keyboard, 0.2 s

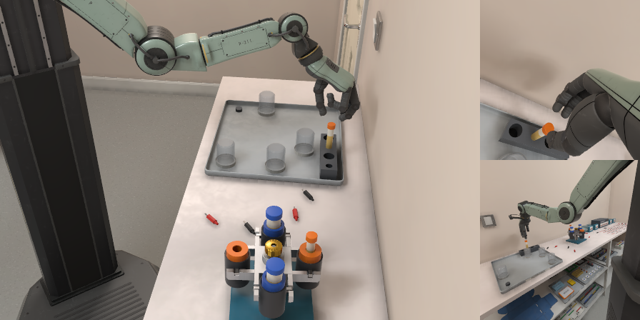R 255 722 1228, 1 100 0, 95 -1 -32, 35, tips 19 29 148, 31 83 150, 8 83 150, -13 48 79. Base. Camera 883, 0 58 81, 100 0 0

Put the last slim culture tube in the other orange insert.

-
